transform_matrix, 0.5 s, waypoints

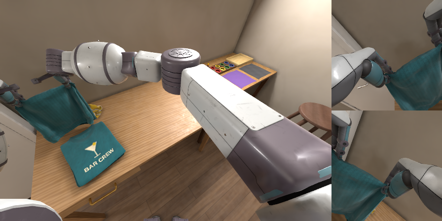R 650 536 1153, 24 23 -94, 66 67 34, 1, tips 26 42 153, 25 66 155, 7 61 155. L 503 684 1157, 24 24 -94, -67 -66 -34, 0, tips 20 -45 153, 38 -61 154, 5 -62 155. Base. Head 0 49. Camera 106 0 1546, 66 0 -75, 0 -100 0
right matrix: -0.709 0.662 0.243 0.650 0.705 0.669 0.235 0.536 -0.007 0.338 -0.941 1.153; gripper: 0.001; thumb: 0.026 0.042 0.153; index: 0.025 0.066 0.155; middle: 0.007 0.061 0.155
left matrix: 0.700 -0.671 0.244 0.503 -0.714 -0.658 0.238 0.684 0.001 -0.341 -0.940 1.157; gripper: 0.000; thumb: 0.020 -0.045 0.153; index: 0.038 -0.061 0.154; middle: 0.005 -0.062 0.155
base: 0.000 0.000 0.000
head: 0.001 0.848

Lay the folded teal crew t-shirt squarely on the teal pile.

right matrix: -0.710 0.637 0.299 0.572 0.704 0.647 0.292 0.459 -0.008 0.418 -0.909 1.106; gripper: 0.000; thumb: 0.025 0.074 0.140; index: 0.029 0.044 0.145; middle: 0.007 0.051 0.149
left matrix: 0.700 -0.648 0.300 0.425 -0.714 -0.637 0.291 0.607 0.002 -0.418 -0.909 1.110; thumb: 0.025 -0.076 0.140; index: 0.029 -0.045 0.145; middle: 0.006 -0.051 0.149
